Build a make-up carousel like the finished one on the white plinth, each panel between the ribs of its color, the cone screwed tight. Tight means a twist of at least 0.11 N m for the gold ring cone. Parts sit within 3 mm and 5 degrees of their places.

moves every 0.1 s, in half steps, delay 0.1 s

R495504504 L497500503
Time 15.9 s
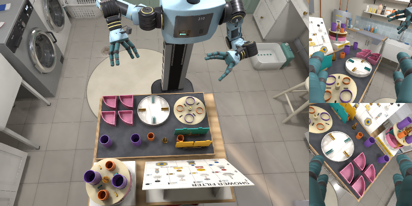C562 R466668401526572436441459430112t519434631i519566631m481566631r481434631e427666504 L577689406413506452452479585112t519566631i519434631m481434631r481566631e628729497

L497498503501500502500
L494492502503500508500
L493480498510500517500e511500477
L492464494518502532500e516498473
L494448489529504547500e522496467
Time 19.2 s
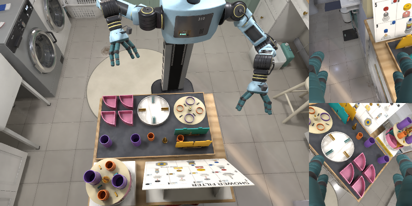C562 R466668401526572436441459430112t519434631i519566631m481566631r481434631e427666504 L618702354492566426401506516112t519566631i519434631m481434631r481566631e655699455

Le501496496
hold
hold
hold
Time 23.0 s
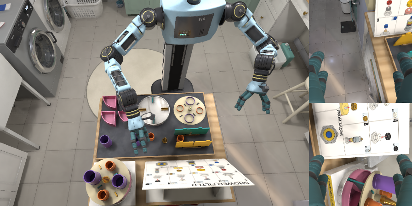C562 R487704311530561426488426434112t519434631i519566631m481566631r481434631e440689424 L618703355492571430401500512112t519566631i519434631m481434631r481566631e655698454

R493440606590502430500
R482466598578488445500
R464506579561482461500
R454536557544480474500
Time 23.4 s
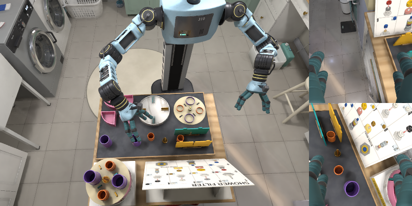C562 R486696328556573462467478408112t519434631i519566631m481566631r481434631e440685423 L618703355491571430401500512112t519566631i519434631m481434631r481566631e655698455

R455546541529482481500
R465540532521486486500
R476528523514490491500
hold
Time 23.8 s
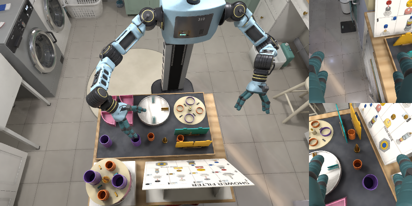C562 R480702335568571481476498403112t519434631i519566631m481566631r481434631e440685422 L618703355492571430401500512112t519566631i519434631m481434631r481566631e655698454

hold
hold
hold
R496504506 B501495497
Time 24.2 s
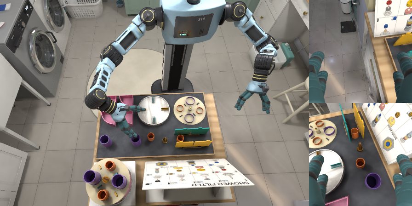C562 R479703336569571484477500403112t519434631i519566631m481566631r481434631e441685422 L618703355491571430401500512112t519566631i519434631m481434631r481566631e656698455

B504485489
B508471480
B512459472
B515448468
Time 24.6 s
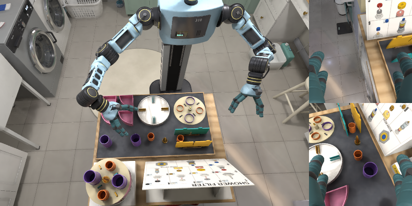C562 R466702336567572481473500404112t519434631i519566631m481566631r481434631e433685423 L606703350488570430401499516112t519566631i519434631m481434631r481566631e649698448

B517441464
B518437460
B516438457
B514442457
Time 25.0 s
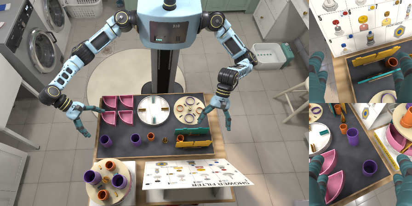C562 R424703335565571474463500407112t519434631i519566631m481566631r481434631e404685425 L564703333481571432404500527112t519566631i519434631m481434631r481566631e621698428

B512448462
B510456468
B506466476
L513512491501498502500 B504478485
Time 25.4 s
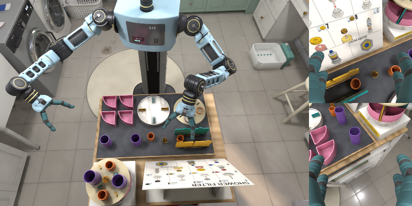C562 R386703342563570467453500412112t519434631i519566631m481566631r481434631e376685432 L525702326475571434407501537112t519566631i519434631m481434631r481566631e592698412

hold
hold
hold
R501500504
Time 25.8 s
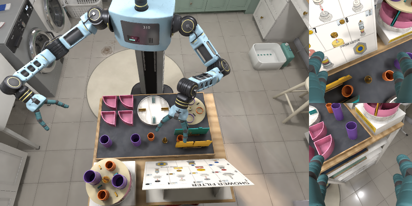C562 R383703342562571466452500412112t519434631i519566631m481566631r481434631e370685432 L522704323473571435407500537112t519566631i519434631m481434631r481566631e584699409

hold
R492504503
hold
hold
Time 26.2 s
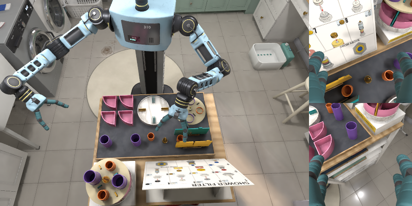C562 R382703342562571466452500412112t519434631i519566631m481566631r481434631e371685432 L520703324474571435407500537112t519566631i519434631m481434631r481566631e584699409

hold
hold
hold
hold
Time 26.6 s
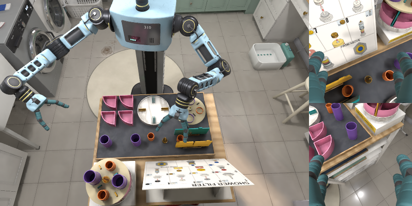C562 R382703342562571466452500412112t519434631i519566631m481566631r481434631e370685432 L521703323473571435407500537112t519566631i519434631m481434631r481566631e584699409

hold
E510498
E535494
E568489
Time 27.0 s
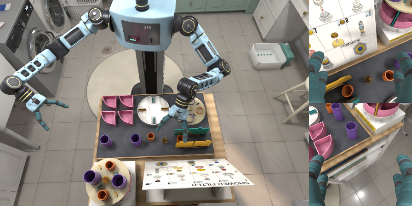C562 R382703342562571466452500412112t519434631i519566631m481566631r481434631e371685432 L521703323473571435407500537112t519566631i519434631m481434631r481566631e584699409

E599484
E617481
E617481
E598485
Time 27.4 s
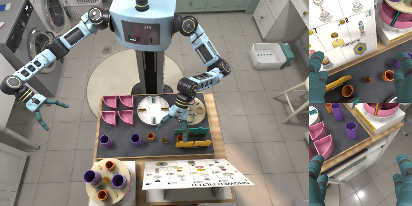C562 R382703342562571466452500412112t519434631i519566631m481566631r481434631e371685432 L521703323473571435407500537112t519566631i519434631m481434631r481566631e584699409

E564490
hold
hold
hold
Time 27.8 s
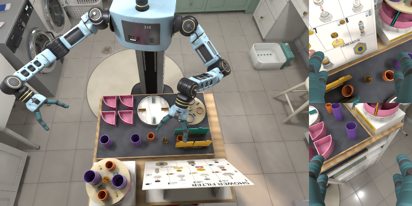C562 R382703342562571466452500412112t519434631i519566631m481566631r481434631e371685432 L521703323473571435407500537112t519566631i519434631m481434631r481566631e584699409

hold
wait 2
Rt500504500i500495500m500495500r500505500 L512504501504512496500t500495500i500505500m500505500r500495500
Rt500512500i500488500m500488500r500512500 L526508500509526491500t500488500i500512500m500512500r500488500
Rt500512500i500488500m500488500r500512500 L544514498513544485500t500488500i500512500m500512500r500488500
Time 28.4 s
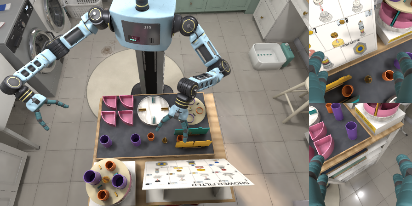C562 R382703342562571466452500412112t519435631i519565631m481565631r481435631e371685432 L521703323473571435408500539112t519565631i519435631m481435631r481565631e584698409

Rt500511500i500489500m500489500r500511500 L559518495515560483500t500489500i500511500m500511500r500489500
Rt500511500i500489500m500489500r500511500 L567522494515572483500t500489500i500511500m500511500r500489500
Rt500511500i500489500m500489500r500511500 L573524494513580487500t500489500i500511500m500511500r500489500
Rt500511500i500489500m500489500r500511500 L575524494511584491500t500489500i500511500m500511500r500489500
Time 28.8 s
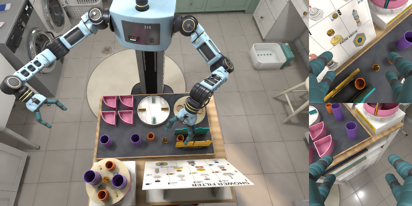C562 R382703342562571466452500412084t519450631i519551632m481551632r481449631e370685432 L529706323462579452424504565084t519549631i519449631m481449631r481551631e587694409

Rt500511500i500490500m500489500r500511500 L573526492508586497500t500489500i500511500m500511500r500489500
Rt500511500i500489500m500489500r500511500 L567534494506584503500t500489500i500511500m500511500r500489500
Rt500512500i500489500m500489500r500511500 L559542493501578508500t500488500i500511500m500511500r500489500
Rt500512500i500489500m500488500r500512500 L542548498499560508500t500488500i500512500m500512500r500488500
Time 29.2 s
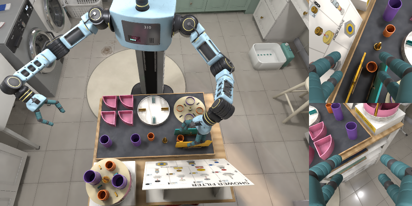C562 R382703342562571466452500412057t519465631i519538632m481538632r481462632e370685432 L541711322447583480465501594057t519535631i519462632m481462632r481538632e585691405

Rt500506500i500488500m500489500r500511500 L526548500499542506500t500487500i500512500m500512500r500488500
Rt500505499i500494499m500494499r500506499 L512536503500522504500t500492500i500513500m500513500r500487500
Rt500502499i500498499m500498499r500502499 Lt500494499i500506499m500506499r500494499
Rt500506499i500494498m500494498r500506498 Li500506499m500506499r500494499
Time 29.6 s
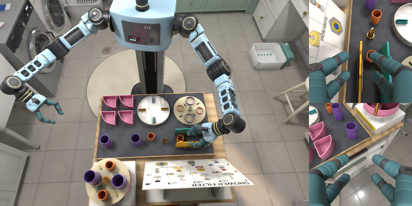C562 R382703342562571466452500412034t519475631i519526632m481526632r481474631e370685432 L547718321440580497494499600028t519521631i519476632m481476632r481524632e580689399

Rt500499500i500499500m500499500r500501500 L502504502498500498500t500497499i500505499m500505499r500495499
Rt500503499i500493499m500494499r500506499 Lt500493497i500512496m500512496r500488496
Rt500499501i500500501m500500501r500500501 Lt500498500i500504499m500504499r500496499
Lt500493498i500510496m500510496r500490496
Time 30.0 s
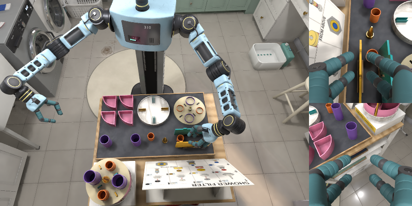C562 R382703342562571466452500412028t519478630i519523630m481522630r481477630e370685432 L547719321440580497495500600016t519516630i519484630m481484630r481516630e579689399

Lt500501501i500500501m500500501r500500501
R501502506t500499500 L504502502t500504501i500495502m500495502r500505502
Lt500505502
hold
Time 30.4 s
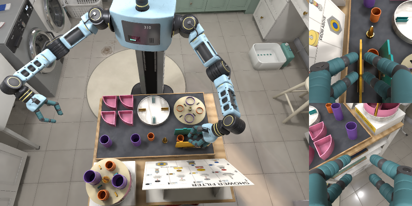C562 R382703342562571466452500412029t519477631i519523631m481523631r481477631e370685432 L547719321440580497495500600011t519514630i519488629m481488629r481513629e579689399

Li500498501m500498501r500502501
hold
hold
L498514504500496500500
L494526503500492500500
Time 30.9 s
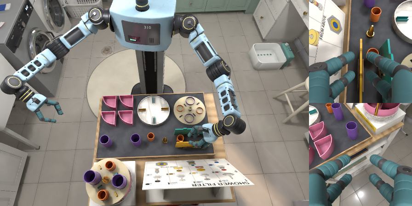C562 R382703342562571466452500412029t519477631i519523631m481523631r481477631e370685432 L547719321440580497495500600018t519517631i519483631m481483631r481517631e579689399

L492540503500490500500
L490546503
L488552503
L488552503
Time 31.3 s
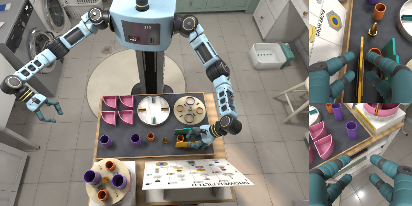C562 R382703342562571466452500412029t519477631i519523631m481523631r481477631e370685432 L546726321440580494490500599018t519517631i519483631m481483631r481517631e580692401

L490546501
L492540503
L492534501
L494528503
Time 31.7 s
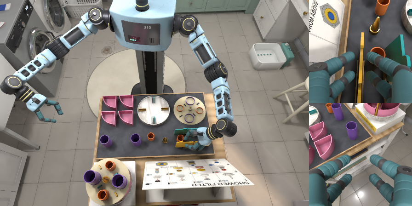C562 R382703342562571466452500412029t519477631i519523631m481523631r481477631e370685432 L544733321440580494490500599018t519517631i519483631m481483631r481517631e578695402

L496518502
hold
hold
hold
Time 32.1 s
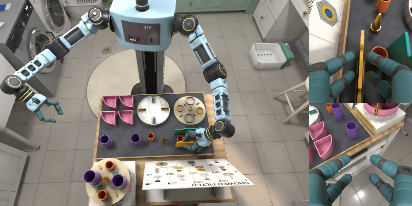C562 R382703342562571466452500412029t519477631i519523631m481523631r481477631e370685432 L543736321440580494490500599018t519517631i519483631m481483631r481517631e578696402

Lt500495500i500505500m500505500r500495500
L502502504500502500500
L502502504500504500500t500495500i500505500m500505500r500495500
Lt500495500i500505500m500505500r500495500
L500500502500504500500t500495500i500505500m500505500r500495500
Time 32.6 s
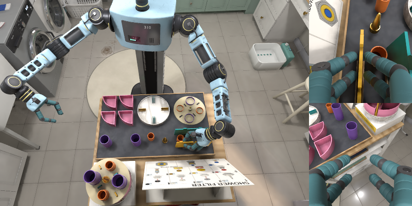C562 R382703342562571466452500412029t519477631i519523631m481523631r481477631e370685432 L544736321440580495491500600008t519512631i519488631m481488631r481512631e577696401

L500500502500504500500t500495500i500505500m500505500r500495500
L500500502500504500500t500499500i500505500m500501500r500495500
L500502502500504500500t500496498i500506497m500506497r500495498
L500502502500504500500t500488494i500518491m500518491r500483491
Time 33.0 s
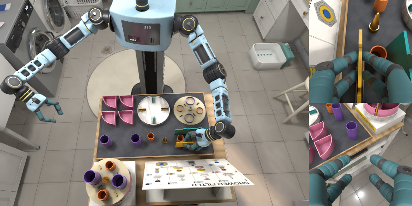C562 R382703342562571466452500412029t519477631i519523631m481523631r481477631e370685432 L544736321440580496493500600002t519509632i519491632m481490632r481509632e577695401

L500498502500504500500t500481489i500527483m500528483r500474483
L500476502t500479488i500530480m500530480r500471480
L500448502t500480489m500529481
L500414502t500481489r500472481
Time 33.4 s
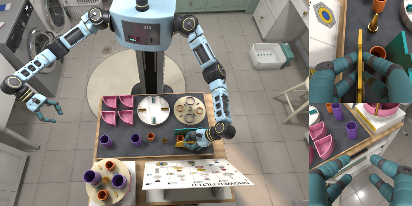C562 R382703342562571466452500412029t519477631i519523631m481523631r481477631e370685432 L543734321440580497495500600000t519507630i519492631m481492631r481507631e576695400

L500392504
L493380513
L482380523e515462493
L458398545e522480506
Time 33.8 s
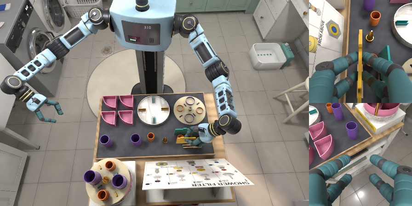C562 R382703342562571466452500412029t519477631i519523631m481523631r481477631e370685432 L543716322440580497495500600000t519507630i519492631m481492631r481507631e578690399

L436424567
L416462587
L407496598
L401522602
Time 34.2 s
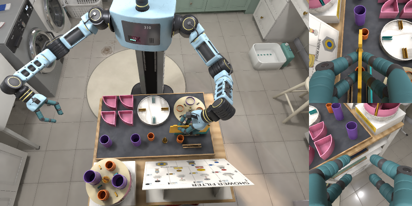C562 R382703342562571466452500412029t519477631i519523631m481523631r481477631e370685432 L532704332441580497495501600000t519507630i519492631m481492631r481507631e583689402

L399536602
L399540602
L401542604
L401542604
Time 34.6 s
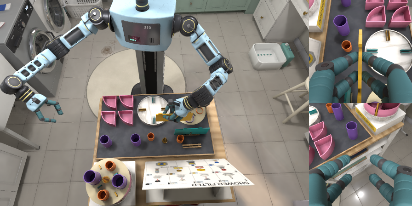C562 R382703342562571466452500412029t519477631i519523631m481523631r481477631e370685432 L515709349441581496495501600000t519507630i519492631m481492631r481507631e586696409

L403544602
L405548596
L414552589
L434556569
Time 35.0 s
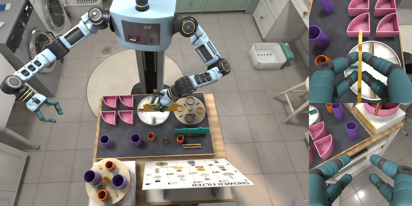C562 R382703342562571466452500412029t519477631i519523631m481523631r481477631e370685432 L498716366441580497495500600000t519507630i519492631m481492631r481507631e586702413

L454554548
L476538526500498502500
R504500502 L491520513
hold
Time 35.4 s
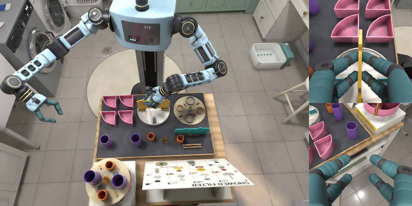C562 R382703342562571466452500412029t519477631i519523631m481523631r481477631e370685432 L491724373440580497495500600000t519507630i519492631m481492631r481507631e584707415

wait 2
L502502502
L502506502
L502512502
L502514502498500498500
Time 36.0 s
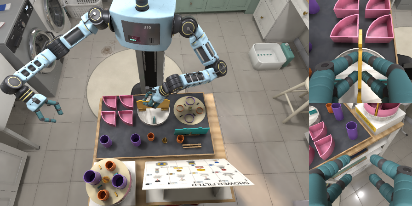C562 R382703342562571466452500412029t519477631i519523631m481523631r481477631e370685432 L490725374440580496494500600000t519507630i519492631m481492631r481507631e584707416

L502516502
L502516502498498498500
L502516502498498500500
L502514502t500482490i500530480
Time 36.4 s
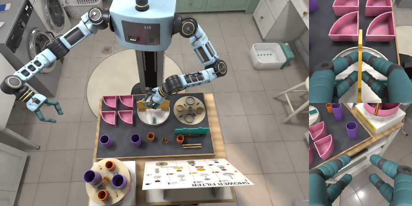C562 R382703342562571466452500412029t519477631i519523631m481523631r481477631e370685432 L490727374441580496494501600000t519507630i519492631m481492631r481507631e584708417

L502514502
L502514502
L502516502
L502516502
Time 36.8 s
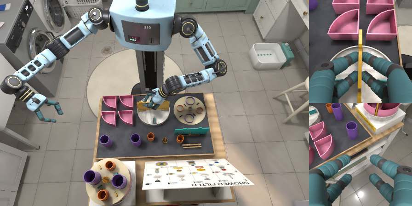C562 R382703342562571466452500412029t519477631i519523631m481523631r481477631e370685432 L490729374441580495493501600000t519507630i519492631m481492631r481507631e584708418

L502514502
L502510502
hold
hold
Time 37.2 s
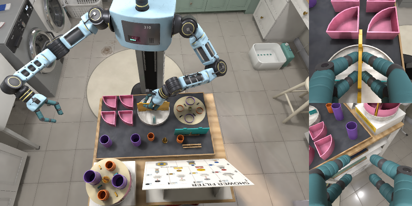C562 R382703342562571466452500412029t519477631i519523631m481523631r481477631e370685432 L490732374440580495493501600000t519507630i519492631m481492631r481507631e584709419

L502502502
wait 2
Lt500490495i500518490m500517491r500483491
Lt500499499i500502499m500502499r500498499
Lt500502500i500498500m500498500r500502500
Lt500503500i500496500m500496500r500504500
Lt500507500i500492500m500493500r500508500
Lt500508500i500492500m500492500r500508500
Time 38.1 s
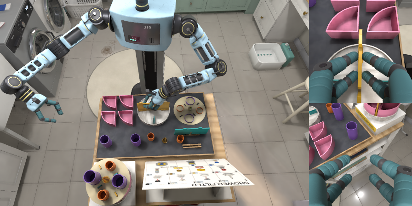C562 R382703342562571466452500412029t519477631i519523631m481523631r481477631e370685432 L490732374441580495493501600005t519510630i519489631m481489631r481510631e584709419

Li500495500m500495500
Lt500502501m500498500r500502500
L504494502
L508476503
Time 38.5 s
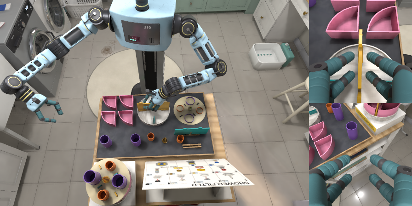C562 R382703342562571466452500412029t519477631i519523631m481523631r481477631e370685432 L490732374441580495493501600018t519517631i519483631m481483631r481517631e584709419

L510450501
L514426499500498502500
L511408491500496504500
L502400478499490508500
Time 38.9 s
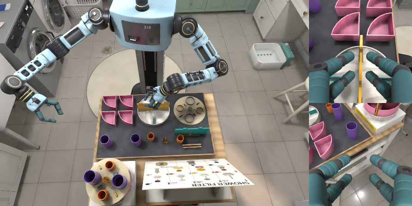C562 R382703342562571466452500412029t519477631i519523631m481523631r481477631e370685432 L492723373440580495493501600018t519517631i519483631m481483631r481517631e585707417

L485418461499484514500
L467460445498478520500
L459504442498476522500
L468532457498482518500
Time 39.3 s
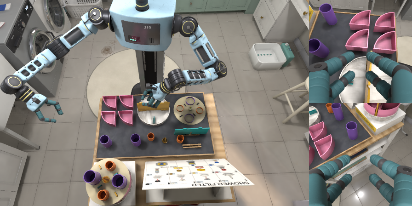C562 R382703342562571466452500412029t519477631i519523631m481523631r481477631e370685432 L489711366435575488483501599018t519517631i519483631m481483631r481517631e582705412

L482538476
L495528492
hold
hold
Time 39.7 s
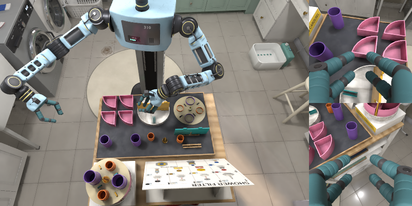C562 R382703342562571466452500412029t519477631i519523631m481523631r481477631e370685432 L485715361431571484477500597018t519517631i519483631m481483631r481517631e579708413

hold
hold
R502498502 L502500502
R502490502e503484494 L502492502e501482494
R502476502e503470494 L502478502e501468494
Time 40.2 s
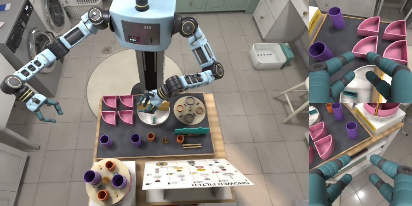C562 R382703342562571466452500412029t519477631i519523631m481523631r481477631e370685432 L485715361431571484477500597018t519517631i519483631m481483631r481517631e579708413

R502460502e502454496 L502460502e501454494
R502446504e503446494 L502446504e497446492
R502440504e503440494 L502440504e497444492
R502440504e503440494 L502440502e497442492
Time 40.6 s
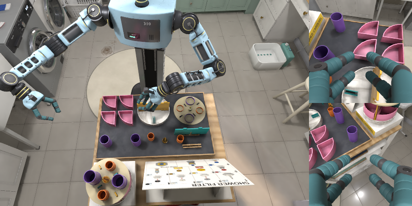C562 R382696342562571466452500412029t519477631i519523631m481523631r481477631e370679432 L485708361431571484477500597018t519517631i519483631m481483631r481517631e580702412

R504444502e503440494 L500444502e497444494
R502446502e503442494 L500448500e496444496
R502446502e503440494 L502446502e496444496
R502446502e503440494 L502448502e498444496
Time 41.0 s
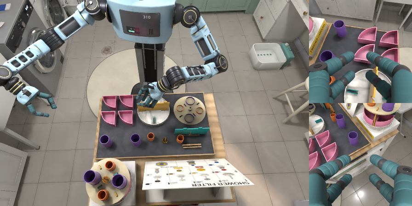C562 R382686342562571466452500412029t519477631i519523631m481523631r481477631e370670432 L485698361431571484477500597018t519517631i519483631m481483631r481517631e579693412

R502448504e503442494 L502448502e498444496
R504448504e502442496 L502450502e498444496
R504448502e503442494 L502448502e498442496
R502446502e503440494 L502446502e498442496
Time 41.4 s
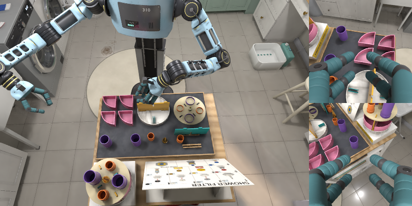C562 R382677342562571466452500412029t519477631i519523631m481523631r481477631e370661432 L485689361431571484477500597018t519517631i519483631m481483631r481517631e579684412

R502448502e503440494 L502448502e498442496
R502456504e502444496 L502456502e498446500
R502470504e502456498 L502472502e500458500
L502486502
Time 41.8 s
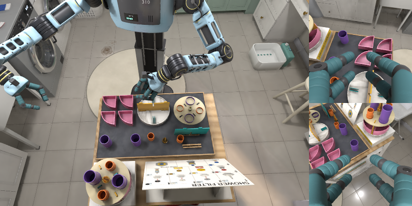C562 R382668342562571466452500412029t519477631i519523631m481523631r481477631e370651432 L485680361431571484477500597018t519517631i519483631m481483631r481517631e580674412

hold
hold
L521512494
L543524486500502498500
